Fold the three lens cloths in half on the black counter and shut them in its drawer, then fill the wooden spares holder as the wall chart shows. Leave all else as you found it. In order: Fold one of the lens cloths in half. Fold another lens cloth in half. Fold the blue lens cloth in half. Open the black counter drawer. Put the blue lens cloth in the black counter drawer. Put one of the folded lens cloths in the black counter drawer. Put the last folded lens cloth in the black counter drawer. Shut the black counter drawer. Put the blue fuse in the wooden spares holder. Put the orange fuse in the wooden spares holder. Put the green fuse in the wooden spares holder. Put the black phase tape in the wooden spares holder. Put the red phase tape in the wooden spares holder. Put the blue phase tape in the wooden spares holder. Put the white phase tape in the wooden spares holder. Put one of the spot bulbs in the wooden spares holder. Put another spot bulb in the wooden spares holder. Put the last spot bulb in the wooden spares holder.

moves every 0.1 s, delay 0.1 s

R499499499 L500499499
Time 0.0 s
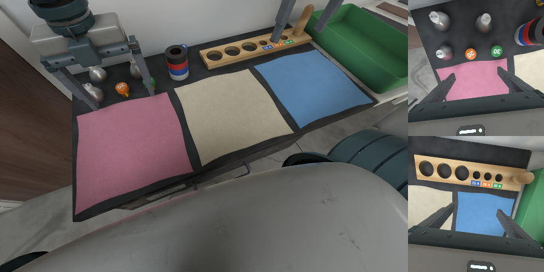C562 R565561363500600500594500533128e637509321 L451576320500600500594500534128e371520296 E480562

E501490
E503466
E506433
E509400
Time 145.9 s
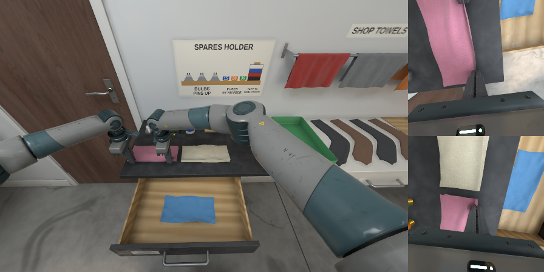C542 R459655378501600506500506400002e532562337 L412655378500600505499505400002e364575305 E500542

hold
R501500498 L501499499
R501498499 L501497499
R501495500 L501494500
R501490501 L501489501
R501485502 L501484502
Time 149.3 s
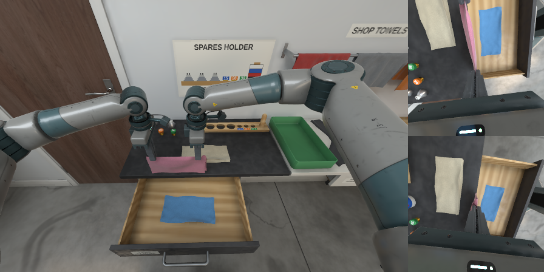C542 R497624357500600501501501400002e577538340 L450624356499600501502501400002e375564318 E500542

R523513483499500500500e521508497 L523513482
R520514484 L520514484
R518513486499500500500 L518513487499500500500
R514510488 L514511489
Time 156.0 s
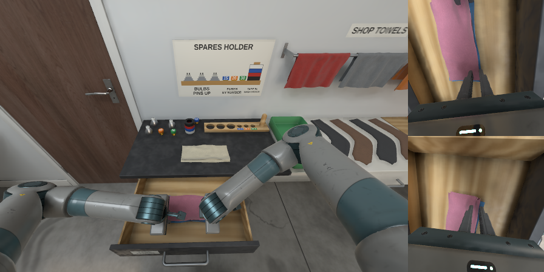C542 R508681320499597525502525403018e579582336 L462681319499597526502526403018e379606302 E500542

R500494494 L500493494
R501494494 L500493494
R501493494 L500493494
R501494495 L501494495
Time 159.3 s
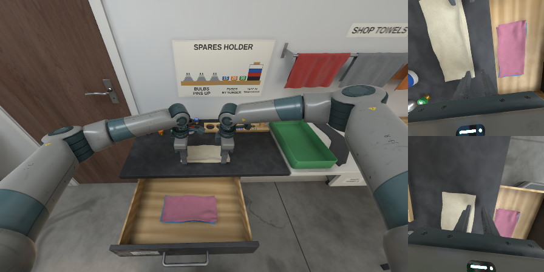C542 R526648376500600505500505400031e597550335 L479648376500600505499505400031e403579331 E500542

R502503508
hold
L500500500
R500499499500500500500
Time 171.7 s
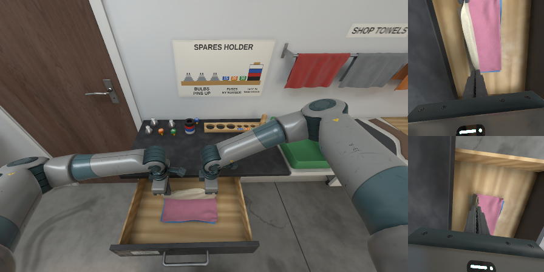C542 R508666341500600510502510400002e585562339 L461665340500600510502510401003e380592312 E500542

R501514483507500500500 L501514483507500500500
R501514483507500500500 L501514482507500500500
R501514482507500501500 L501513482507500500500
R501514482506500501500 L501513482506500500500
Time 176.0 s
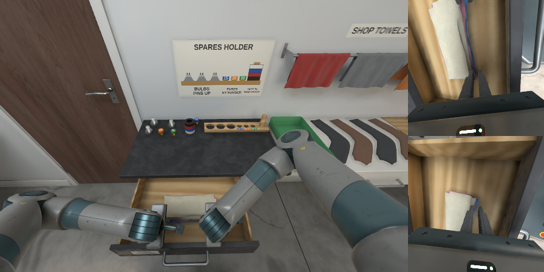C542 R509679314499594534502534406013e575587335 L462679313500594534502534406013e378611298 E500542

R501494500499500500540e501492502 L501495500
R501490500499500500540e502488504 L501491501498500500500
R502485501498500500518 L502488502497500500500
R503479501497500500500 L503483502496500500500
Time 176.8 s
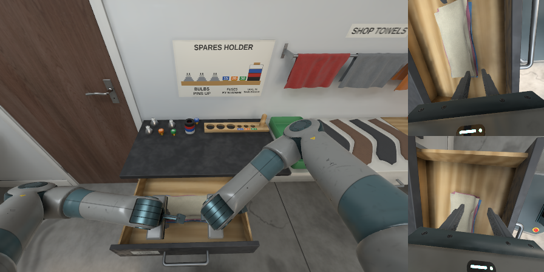C542 R510668315499596527502527404070e579578337 L463671314499597526502526403034e379607302 E500542

R515466504493499500500 L510476498491501500500
R518468504494494500500 L511479495491500500500
R522471505495490499500 L513482492491500500500
R528473505496487499500 L515484487491500500500
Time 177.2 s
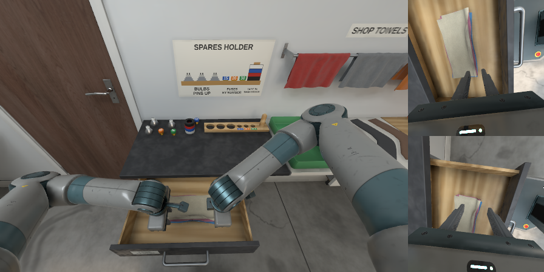C542 R516657317499598520505521402070e587565338 L466663314500599516501516401034e382602308 E500542

R533475505496486499500 L518485483491500500500
R537477504496486499500e549463483 L519486480491500500500e522493519
R540478504496486499500e550464479 L521487477491500500500e524488523
R541480505496486499500e550466475 L521489475491500500500e524490521
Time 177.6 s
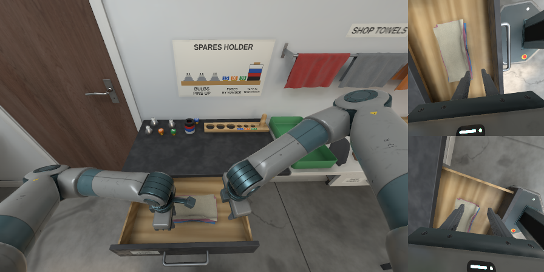C542 R527649318497599515522516404070e601553334 L472658308500600505501505400034e388601313 E500542

R541481505496486499500e550469472 L521491474491500500500e525496516
R539482506497485499500e546471471 L520494474492500500500e524497515
R537482506497484499500 L519497474493500500500e524494515
R536483506497483498500 L519499474e526498514
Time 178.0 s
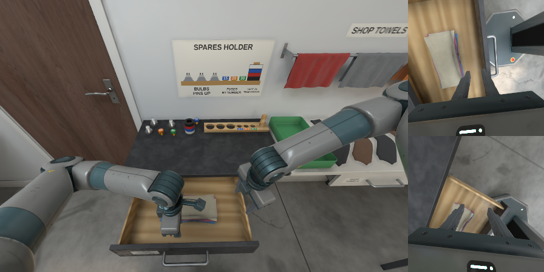C542 R540642321495599511538512408070e618542325 L479655300500600495501495400034e396599320 E500542

R536484507497482497500 L521501474497500500500
R536485508497481497500e532486471 L522503472e532509508
R536486509497481497500e534497470 L522504471e534503511
R535487508497481497500e531500471 L521506471e534503510
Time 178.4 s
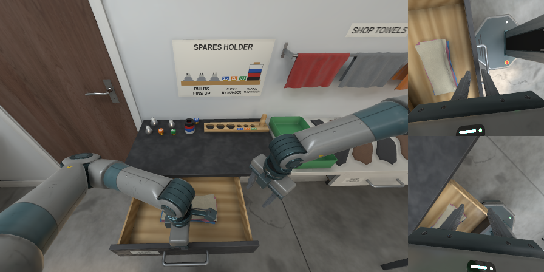C542 R553637323496600506557507418070e630534315 L486656291499600492501492400034e406600324 E500542

R534487507497481497500 L519507473
R531487507497481497500 L514508475499500500500
R527488506497480497500 L510509479
R523488506498480497500 L505511484503500500500e515510498
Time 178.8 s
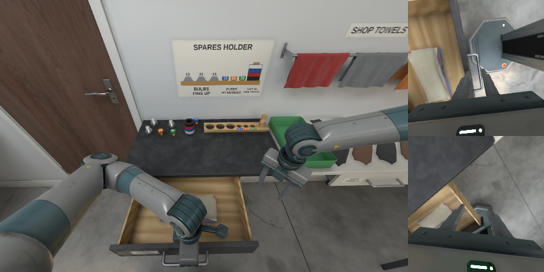C542 R564633326498600502574503433070e640534305 L492659282499600492501492400034e418603327 E500542

R520489505499480498500 L502514490507500500500e516505501
R518489505500481499500 L499517493510500500500e516501503
R516490504500482499500 L498520495511500500500e514506500
R513490503500484499500 L496520497510500500500e509509496
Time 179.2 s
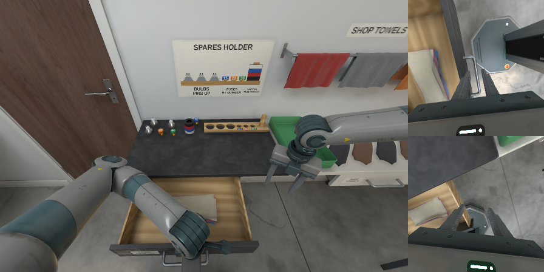C542 R571630328499600500588501452070e645532299 L493664279499600499502499400034e424606326 E500542

R509492503500486499500 L495520498509500500500
R506493502500488500500 L495518499508500500500
R504495501500490500500 L495515500507500500500
R503496500500493500500 L496510500
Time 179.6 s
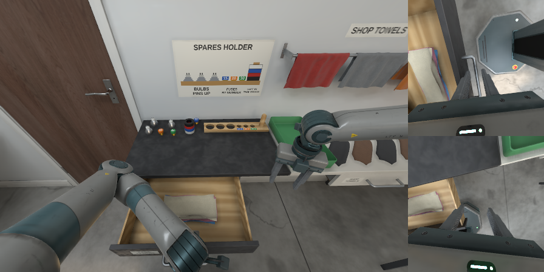C542 R575627330499600500595501468070e647531296 L492671278499599510502510401034e427610324 E500542

R502497500 L497506500503500500500
R500498500500498500500
hold
L499500499
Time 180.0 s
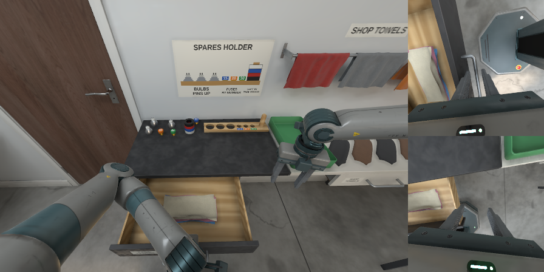C542 R575627330499600500596501472070e648531295 L491673279499599513502513401034e427612323 E500542

hold
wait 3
R498498499 L498500500
hold
hold
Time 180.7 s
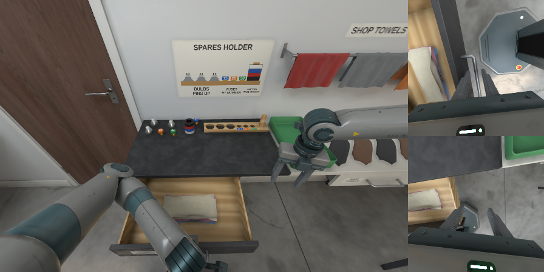C542 R575627330499600500596501473070e648531295 L491673279499599513501513401034e427612323 E500542

R498499499
hold
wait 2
L499502499
L499505499500500499500
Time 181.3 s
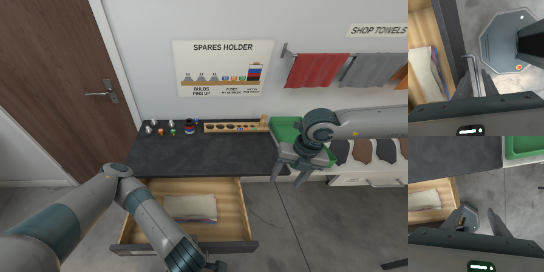C542 R575627330499600500596501473070e647531295 L491673279499599513501514401034e426612323 E500542

L499508500
L499510500
L500511500
L500512501
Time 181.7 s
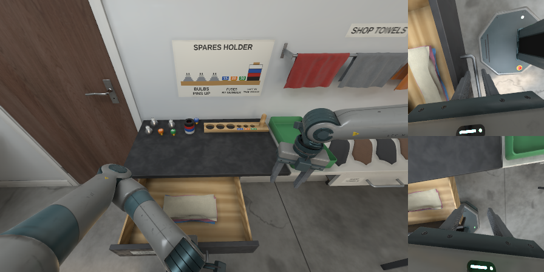C542 R575627330499600500596501473070e647531295 L490676279499599513502513401034e425612322 E500542

L500510501501500499500
L499508500
L499505500
hold
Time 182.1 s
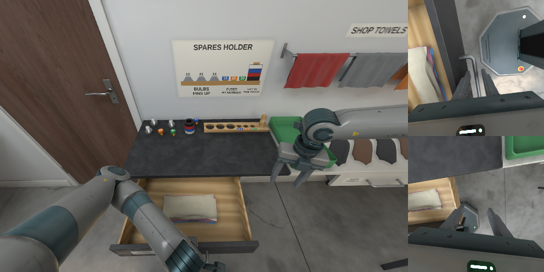C542 R575627330499600500596501473070e647531295 L491680279500599514502514401034e424614321 E500542

hold
hold
L499499499500500500466
hold
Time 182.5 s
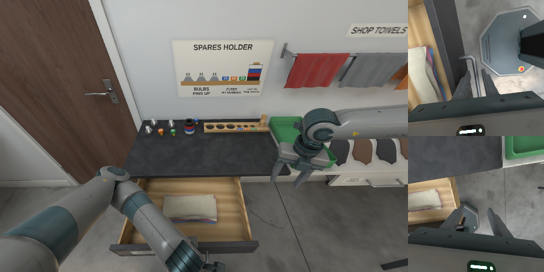C542 R575627330499600500596501473070e647531295 L491680280500599514502514401031e423614321 E500542

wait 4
L499499500
L499499502
L499499505
L499499508
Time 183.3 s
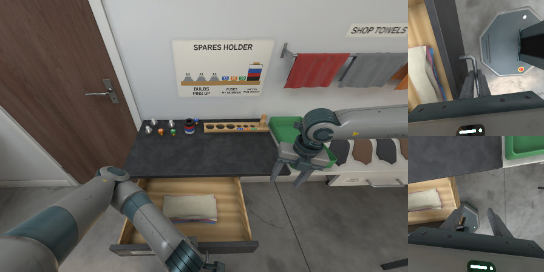C542 R575627330499600500596501473070e647531295 L491680280500599514502514401012e423614321 E500542

R499499499 L499499512500501500500
L499499515
L499499519
L499499522
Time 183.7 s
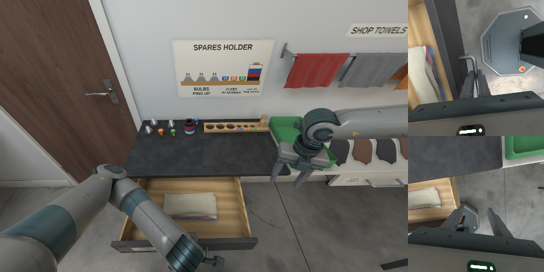C542 R575627330499600500596501473070e647531295 L490680283500599514502514401012e421612322 E500542

L499499525e491482510
L499500526e490481510
L499500527
L499500527
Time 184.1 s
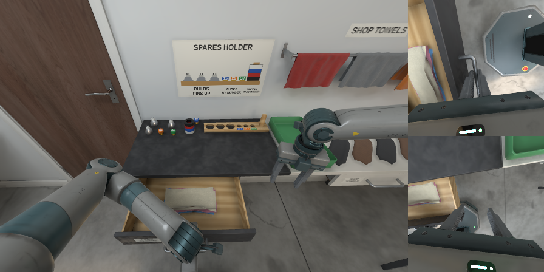C542 R575626330499600500596501473070e647531295 L490680291500599513502513401012e418606325 E500542

L499500528
L499500527
L499500527
L499500527
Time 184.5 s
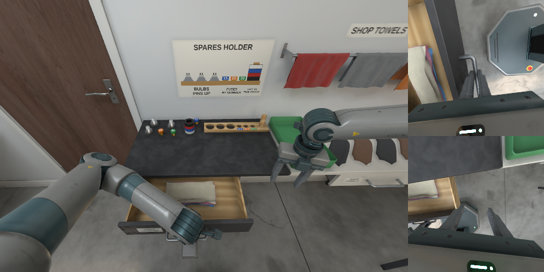C542 R575627330499600500596501473070e648531295 L490680300500599513502513401012e415601327 E500542

L499500527
L500500527
L500500527
L500500527
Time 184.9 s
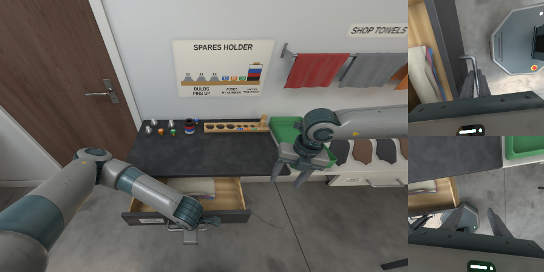C542 R575627330499600500596501473070e648531295 L490680309500599513502513401012e412597328 E500542

L500500527
L500500527
L500500527
L500500526e498488505
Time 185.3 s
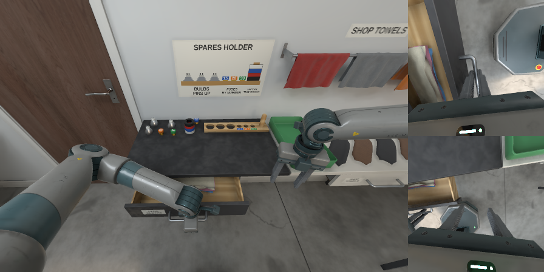C542 R575627330499600500596501473070e648531295 L490680318500599513502513401012e410594329 E500542

L500500526
L500500527
L500500527
L500500527
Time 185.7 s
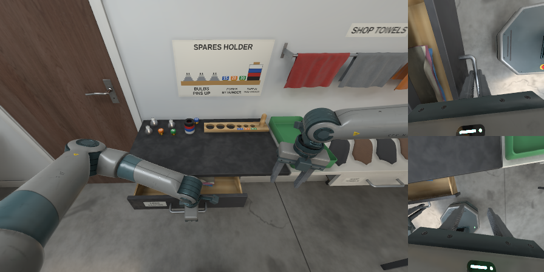C542 R575626330499600500596501473070e648531295 L490680326500599513502513401012e409590330 E500542

L500500526
L501500526501502500500
L501500526
L501500525
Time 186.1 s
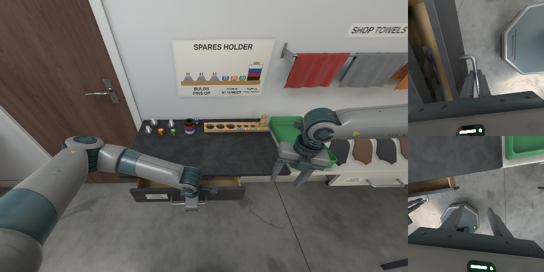C542 R575626330499600500596501473070e648531295 L490680335500599513502513401012e409588331 E500542

L501500522
L501500519
L501500515
L501500513
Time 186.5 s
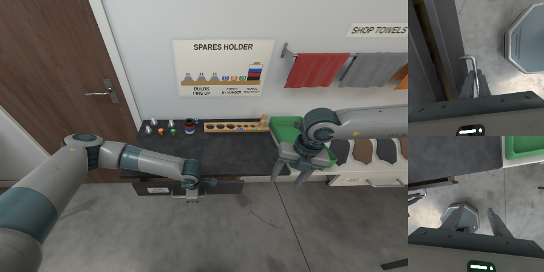C542 R575626330499600500596501473070e648531295 L489680343499599513502513401012e409586332 E500542

L501500509
hold
hold
L502500501
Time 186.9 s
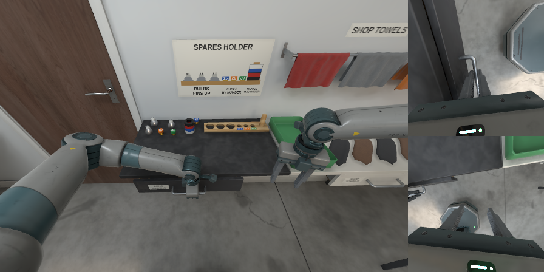C542 R575626330499600500596501473070e648531295 L489680347499599513502513401012e410585332 E500542

hold
hold
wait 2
L502500500
L502501502
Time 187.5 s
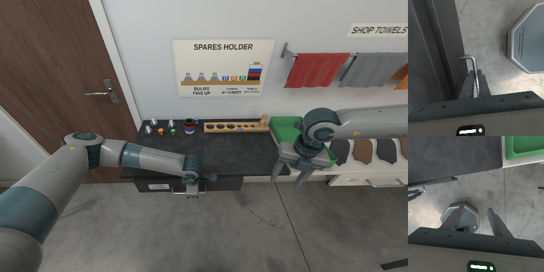C542 R575626330499600500596501473070e648531295 L489680347499599513502513401012e410585332 E500542

L502501503
L502501503
L502501503
L502501504
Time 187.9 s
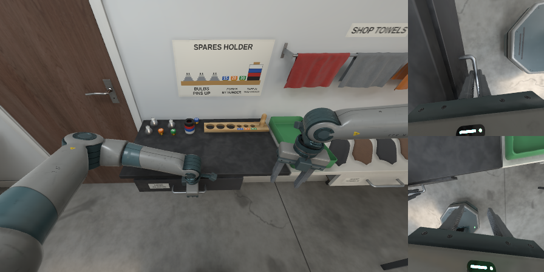C542 R575626330499600500596501473070e648531295 L489680348499599513502513401012e410585332 E500542

L502501504
L502501504
L502501503
L502501503
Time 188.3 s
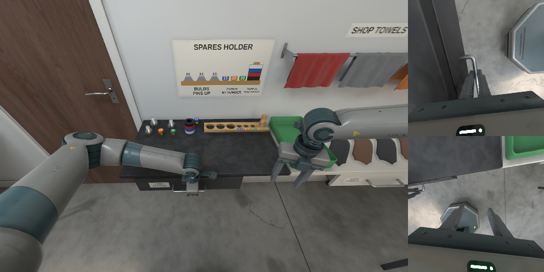C542 R575626330499600500596501473070e648531295 L489680350499599513502513401012e410585332 E500542

L502501503
L502501503
L502501503501502499500
L502501503
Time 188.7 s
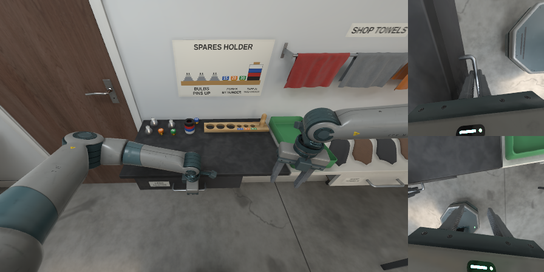C542 R575626330499600500596501473070e648531295 L489680351499599513502513401012e410585333 E500542

L502501504
L502501506
hold
L500500500501501500500
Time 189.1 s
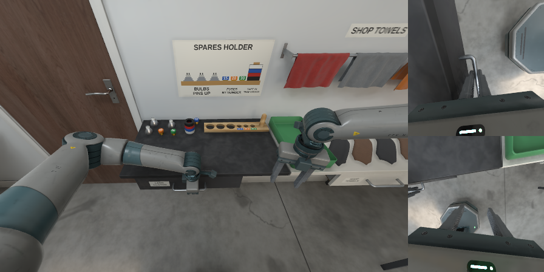C542 R575626330499600500596501473070e648531295 L489680351499599513502513401012e410585333 E500542

L501500500
hold
hold
hold
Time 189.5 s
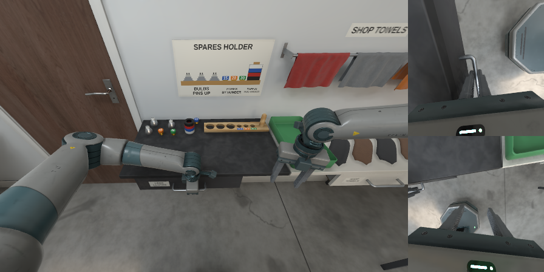C542 R575626330499600500596501473070e648531295 L489680351499599513502513401012e410585332 E500542

hold
L500499499500500500500
hold
hold
hold
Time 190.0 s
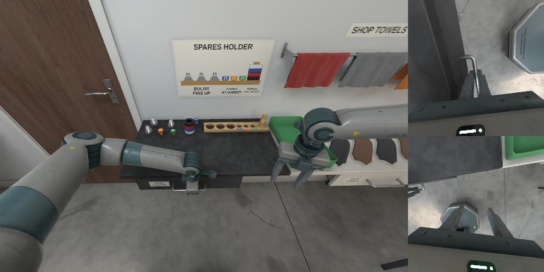C542 R575626330499600500596501473070e648531295 L489680351499599513503513401012e410585332 E500542

L499499499
hold
hold
hold
L499499499500500500514
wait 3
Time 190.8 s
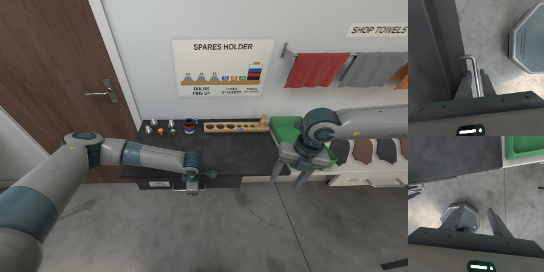C542 R575626330499600500596501473070e648531295 L489680351499599513503513401026e410585332 E500542

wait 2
L501498499501501499500
L502496500501502499500
L502491499
L501485498
L500478496500501500500
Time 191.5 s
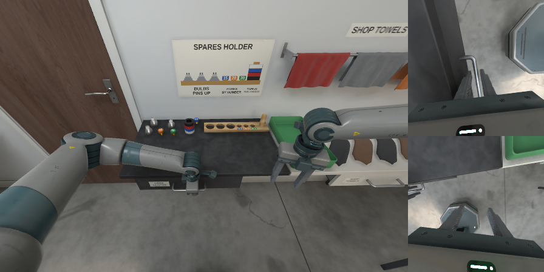C542 R575626330499600500596501473070e648531295 L490679351500599514501514401026e410584332 E500542

L499472495
L497466493500498499500
L495461491500495499500
L489457488499493499500
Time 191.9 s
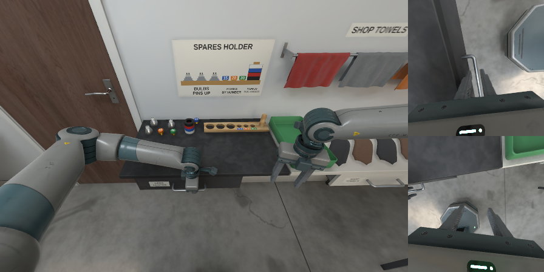C542 R575626330499600500596501473070e648531295 L490670349500599514501514401026e408580333 E500542

L483453486498491499500e479473499
L476454484498490499500e473471496
L472456484498490498500e470474492
L469463486498489498500
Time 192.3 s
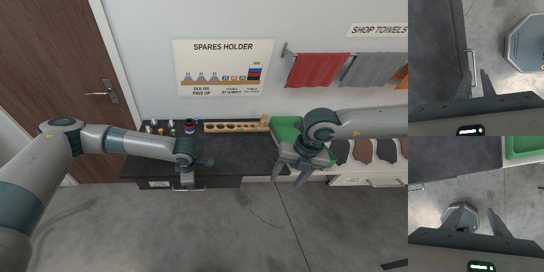C542 R575626330499600500596501473070e648531294 L485655345501599513511513401026e401571333 E500542

L469470487498488498500
L468477490498486499500
L468482491498484499500
L467485492498482499500
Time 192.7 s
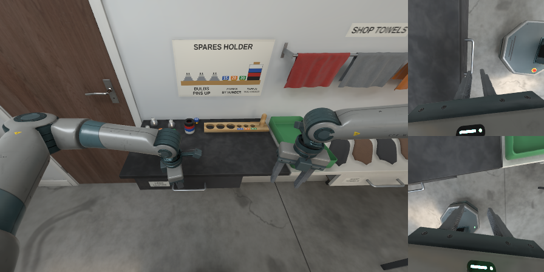C542 R575626330499600500596501473070e648531295 L475644341501599512525511404026e390565328 E500542

L466486492498480499500
L465487492498480500500
L464488493498480499500
L463488494498480499500
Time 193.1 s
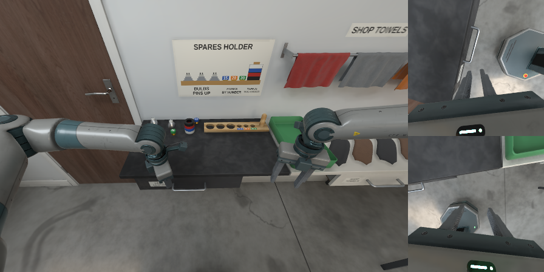C542 R575626330499600500596501473070e648531295 L463639339500600510546508411026e380563322 E500542

L461489494498480499500e467490474
L459490494499480499500
L458490494499481499500
L457491494498481499500
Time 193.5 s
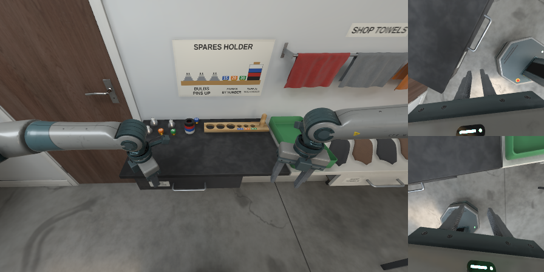C542 R575626330499600500596501473070e648531295 L451636337500600508565506425026e368560313 E500542

L456491495498481499500
L454492495498480500500
L453493496498480500500
L451494496498480499500
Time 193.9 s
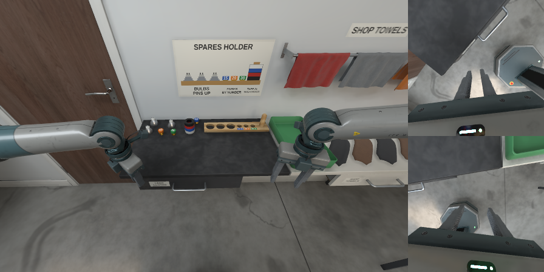C542 R575626330499600500596501473070e648531295 L436633335500600506581504441026e357558301 E500542

L450494497498480499500
L448495497499480499500
L448495498499481500500
L449496498499481500500e481493462
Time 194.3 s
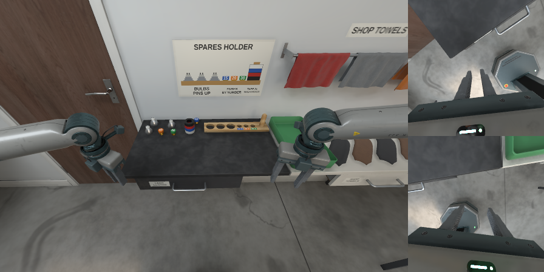C542 R575626330499600500596501473070e648531295 L419631335500600503593501462026e347557287 E500542

L451497499499482499500e484493464
L455498499499484499500
L460499499499487500500
L467499499499489500500
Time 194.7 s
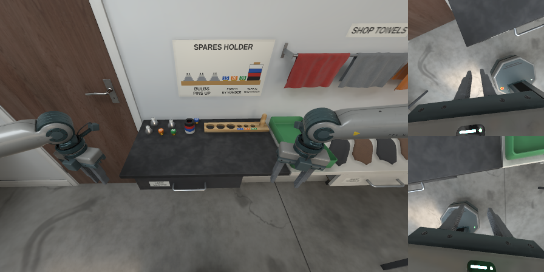C542 R575626330499600500596501473070e648531295 L402630335501600502599500483026e341555274 E500542

L473499500499491500500
L481499500499494500500
L487499499500496500500
hold
